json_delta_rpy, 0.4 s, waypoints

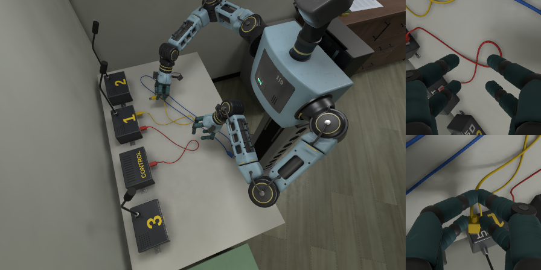R 486 -301 78, 39 31 -86, -1 94 34, 0, tips 19 1 128, 19 9 131, -19 13 130, -19 -12 131. L 378 -27 107, 47 -21 -85, -67 55 -51, 31, tips 18 23 131, 19 -24 131, -19 -23 131, -19 24 131. Base. Camera 548 380 903, -20 -43 -88, -93 36 3

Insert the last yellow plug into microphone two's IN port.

{"right": {"position": {"x": 32.3, "y": -103.8, "z": -25.6}, "rotation": {"roll": -17.6, "pitch": -0.2, "yaw": -0.7}, "thumb": {"thumb_x": -0.4, "thumb_y": 34.9, "thumb_z": -34.6}, "index": {"index_x": 0.0, "index_y": -50.0, "index_z": -61.6}, "middle": {"middle_x": 0.0, "middle_y": -50.4, "middle_z": -57.4}, "ring": {"ring_x": 0.0, "ring_y": 50.8, "ring_z": -59.6}}, "left": {"position": {"x": -81.6, "y": 59.7, "z": -15.9}, "rotation": {"roll": 11.9, "pitch": 10.4, "yaw": 35.9}, "thumb": {"thumb_x": 0.0, "thumb_y": -0.1, "thumb_z": 0.2}, "index": {"index_x": 0.0, "index_y": -0.7, "index_z": 0.1}, "middle": {"middle_x": 0.0, "middle_y": 0.7, "middle_z": -0.2}, "ring": {"ring_x": 0.0, "ring_y": 0.0, "ring_z": -0.1}}, "base": {"forward": 0.2, "left": 0.0, "turn_left": 0.0}}
